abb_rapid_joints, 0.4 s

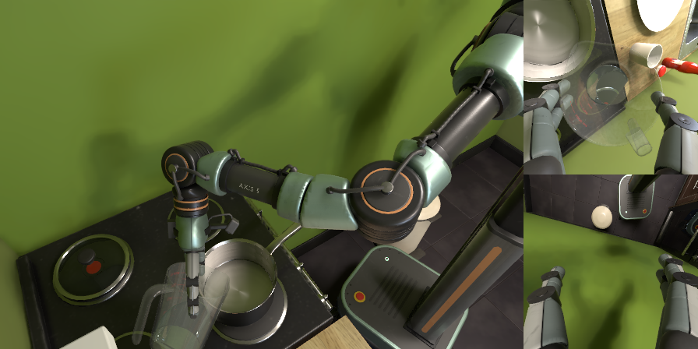R joints 19 147 126 -32 79 109, 314 -324 1455, 0 0 -100, 0 100 0, 126, tips 0 -75 146, 12 74 147, -12 74 147. L joints 0 70 75 41 -99 -56, 318 743 1114, -34 42 -84, -66 53 53, 112, tips 0 67 146, 12 -63 147, -12 -62 147. Torso joints 913. Camera 24 893 1763, 44 -51 -74, -76 -65 0
T_ROB_R: MoveAbsJ [19.3,146.7,125.6,-31.8,79.0,109.0], vmax, fine, tool0;
T_ROB_R: g_MoveTo 126.1;
T_ROB_R: Set_thumb [0.0,-74.9,145.6];
T_ROB_R: Set_index [11.5,73.6,146.7];
T_ROB_R: Set_middle [-11.5,73.6,146.7];
T_ROB_L: MoveAbsJ [0.1,69.8,74.7,40.8,-98.6,-56.1], vmax, fine, tool0;
T_ROB_L: g_MoveTo 112.3;
T_ROB_L: Set_thumb [0.0,67.0,146.3];
T_ROB_L: Set_index [11.5,-62.8,147.1];
T_ROB_L: Set_middle [-11.5,-61.9,147.4];
Set_torso [912.8];

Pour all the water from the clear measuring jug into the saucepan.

T_ROB_R: MoveAbsJ [19.3,146.4,125.6,-32.1,79.1,109.1], vmax, fine, tool0;
T_ROB_L: MoveAbsJ [-8.0,71.2,82.9,36.2,-95.1,-48.2], vmax, fine, tool0;
T_ROB_L: g_MoveTo 97.2;
T_ROB_L: Set_thumb [0.0,48.7,150.3];
T_ROB_L: Set_index [11.5,-37.0,149.8];
T_ROB_L: Set_middle [-11.5,-39.0,149.3];
